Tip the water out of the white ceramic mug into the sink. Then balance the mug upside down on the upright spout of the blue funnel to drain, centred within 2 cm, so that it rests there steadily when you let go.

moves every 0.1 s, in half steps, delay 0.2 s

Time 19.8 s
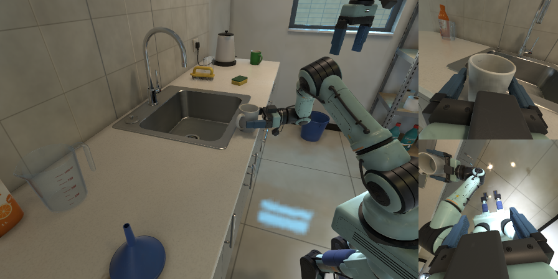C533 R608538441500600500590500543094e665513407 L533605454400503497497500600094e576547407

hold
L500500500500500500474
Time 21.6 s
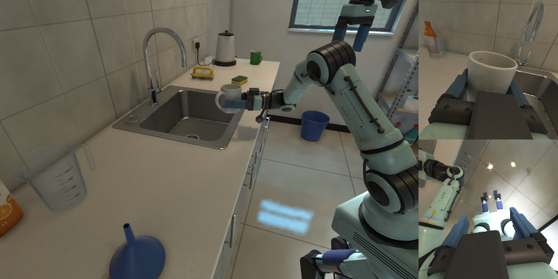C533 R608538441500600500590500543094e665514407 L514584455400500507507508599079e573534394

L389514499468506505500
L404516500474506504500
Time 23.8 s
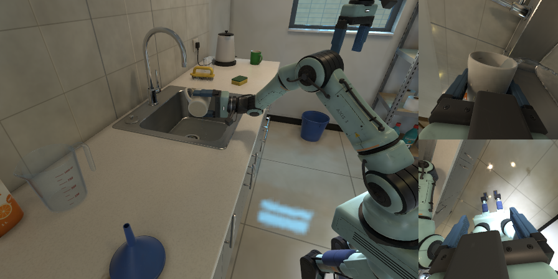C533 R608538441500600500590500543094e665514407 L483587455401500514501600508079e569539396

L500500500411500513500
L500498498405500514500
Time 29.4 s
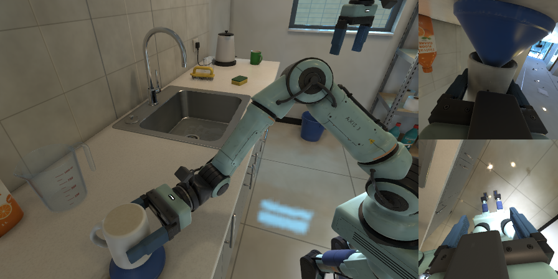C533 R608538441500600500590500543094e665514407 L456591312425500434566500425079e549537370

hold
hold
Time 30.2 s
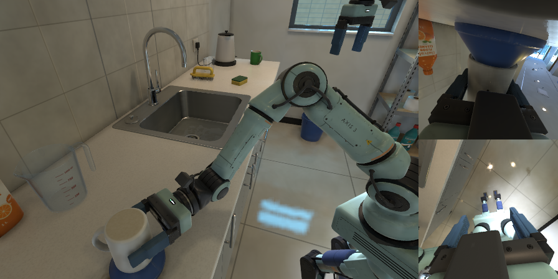C533 R608538441500600500590500543094e665514407 L456594312425500434566500425079e548540371

hold
hold
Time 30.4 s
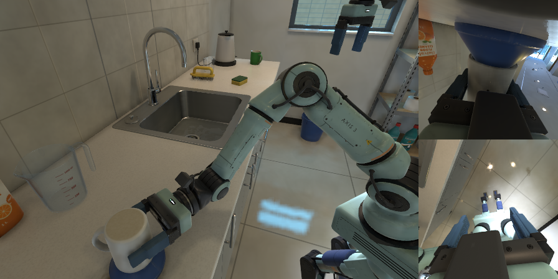C533 R608538441500600500590500543094e665514407 L456594312425500434566500425079e548540371

hold
L502498502
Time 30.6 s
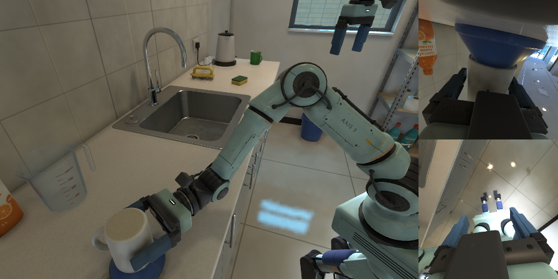C533 R608538441500600500590500543094e665514407 L456594312425500434566500425094e548540371

L510492508
L520482516
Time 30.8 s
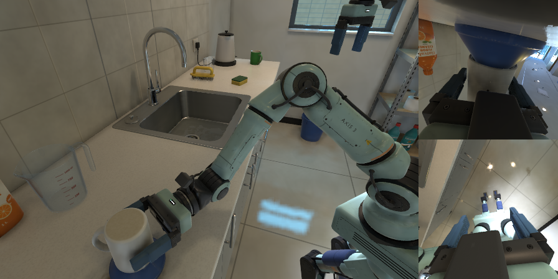C533 R608538441500600500590500543094e665514407 L456594312425500434566500425094e548540371

L531462528
L541444538
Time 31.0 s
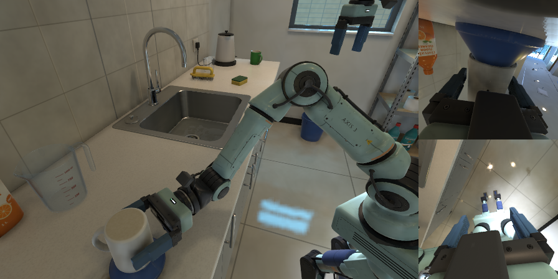C533 R608538441500600500590500543094e665514407 L457593313425500434566500425094e548539371

L548424541
L548414541
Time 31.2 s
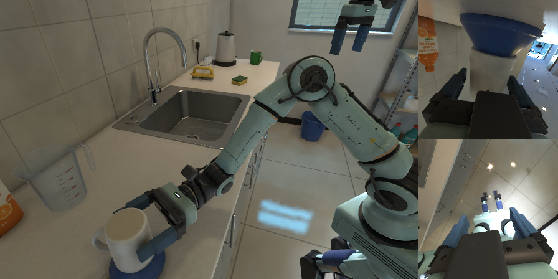C533 R608538441500600500590500543094e665514407 L459590315425500434566500425094e551536371

L540410534
L535412527
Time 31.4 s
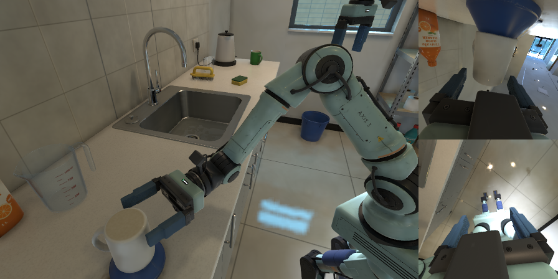C533 R608538441500600500590500543094e665514407 L463585318425500434566500425094e556530368

L525426519
L517444513
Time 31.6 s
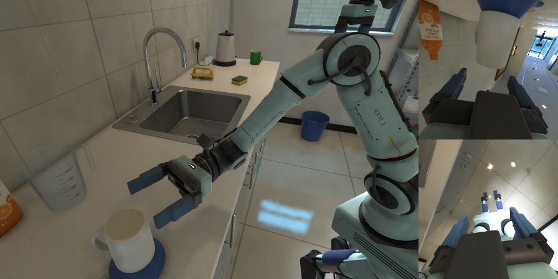C533 R608538441500600500590500543094e665514407 L467576322424500434566500424094e562523362

L510466508
hold
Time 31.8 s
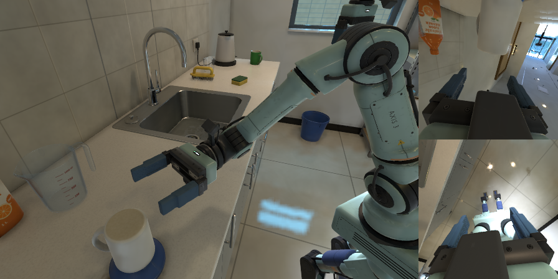C533 R608538441500600500590500543094e665514407 L469570324425501434566500425094e567518354

hold
hold
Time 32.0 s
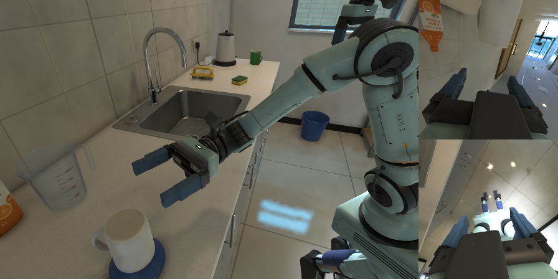C533 R608538441500600500590500543094e665514407 L470567324425501434566500425094e568517349

hold
hold
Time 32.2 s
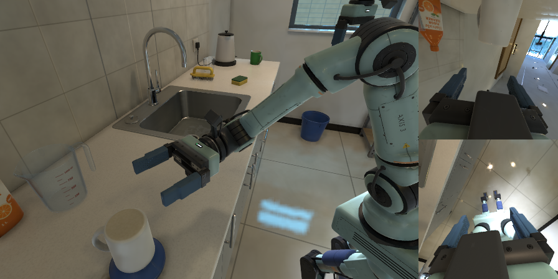C533 R608538441500600500590500543094e665514407 L470567324425500434566500425094e569517348

hold
hold
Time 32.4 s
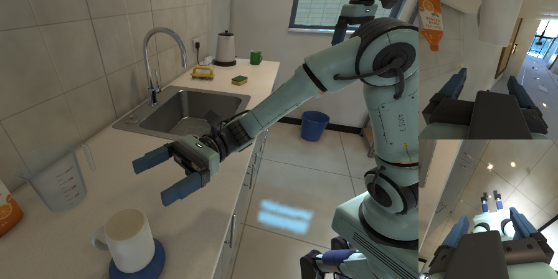C533 R608538441500600500590500543094e665514407 L470567324425500434566500425094e569517348

hold
hold
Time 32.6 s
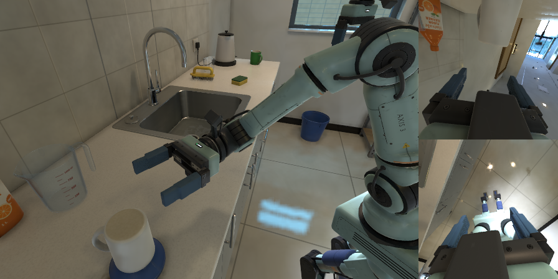C533 R608538441500600500590500543094e665514407 L470567324425500434566500425094e569517348

hold
hold
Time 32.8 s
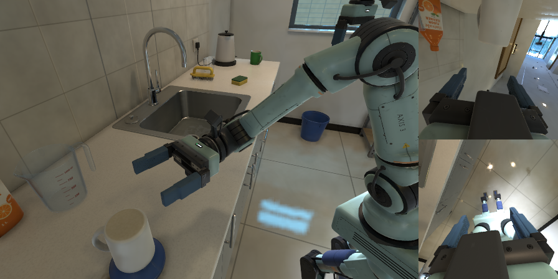C533 R608538441500600500590500543094e665514407 L470567324425500434566500425094e569517348

hold
hold
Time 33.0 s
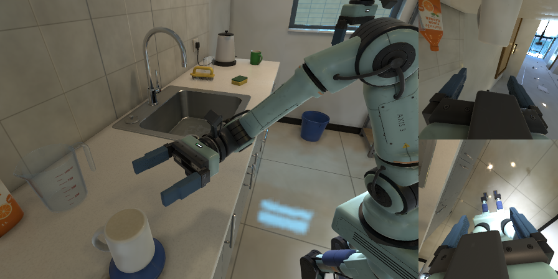C533 R608538441500600500590500543094e665514407 L470567324425500434566500425094e569517348

hold
hold
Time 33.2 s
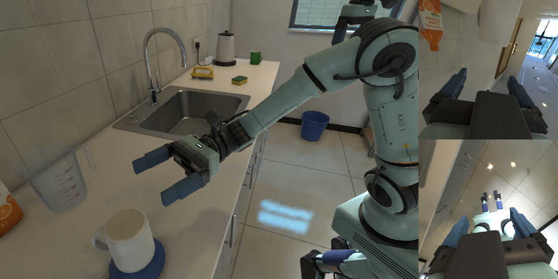C533 R608538441500600500590500543094e665514407 L470567324425500434566500425094e569517348

hold
hold
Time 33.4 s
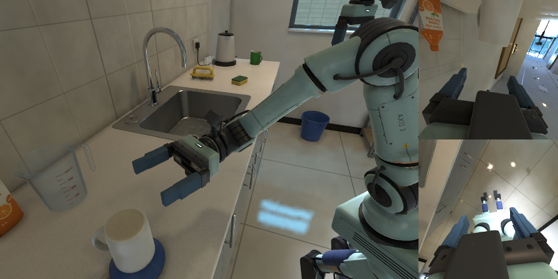C533 R608538441500600500590500543094e665514407 L470567324425500434566500425094e569517348

done
